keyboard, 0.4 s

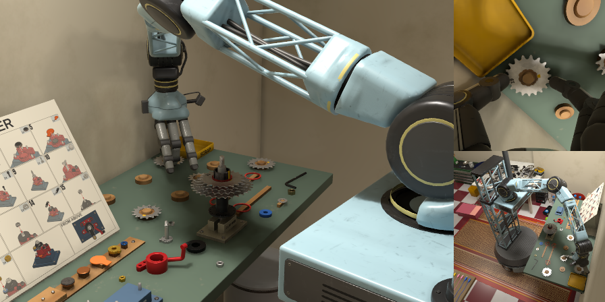R -153 588 1493, 0 100 1, 35 1 -94, 64, tips 0 -45 170, 30 125 157, 0 43 172, -30 125 157. Camera 618, 0 36 93, 100 0 0

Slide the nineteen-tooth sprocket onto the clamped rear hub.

> f6 x4 thumb 0 3 -6 middle 0 -1 -1
